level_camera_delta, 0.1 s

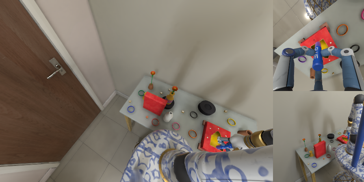R 488 628 53, 0 100 1, 6 -1 100, 17, tips 0 -18 132, 14 8 131, -14 8 131. Base. Camera 767, 0 83 55, 100 0 0

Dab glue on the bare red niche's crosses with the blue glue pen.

R505502483499500500485t500507496i489493492m511493492 B500500500
